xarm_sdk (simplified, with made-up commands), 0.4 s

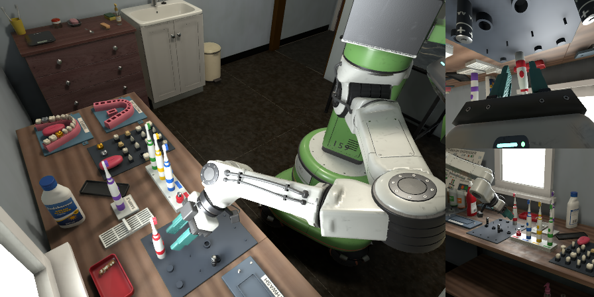R 786 -254 64, 57 -41 -71, 58 81 0, 37. Camera 1027 38 711, -61 -39 -68, -55 84 1
arm.set_servo_cartesian([786.2, -253.6, 64.3, 179.8, 44.7, 144.1])
arm.set_gripper_position(337)

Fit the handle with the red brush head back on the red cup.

arm.set_servo_cartesian([797.6, -261.7, 60.7, 179.8, 44.7, 144.1])
